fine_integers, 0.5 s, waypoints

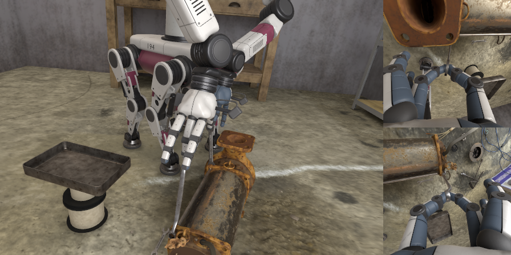R 527 -457 373, 10 -31 -94, 37 -87 33, 0, tips 0 -6 143, 23 78 145, 0 5 146, -23 78 145. L 369 -174 313, -6 -21 -98, 33 -93 18, 0, tips 0 5 143, 23 -78 145, 0 -4 145, -23 -78 145. Camera 851 -818 660, -61 68 -41, 72 69 7
52654,-45658,37305,27528,5474,535,0,0,-573,14270,2303,7768,14506,0,453,14574,-2303,7771,14511,36879,-17443,31258,28990,4900,-1335,0,0,529,14339,2303,-7815,14466,0,-431,14536,-2303,-7826,14510

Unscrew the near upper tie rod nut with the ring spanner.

53793,-47218,37797,28780,5819,-175,0,0,2011,12584,2303,7759,14513,0,-3646,11176,-2303,7805,14544,37035,-17503,31305,28848,4978,-1330,0,0,-2255,12257,2303,-7805,14474,0,3283,11734,-2303,-7856,14506
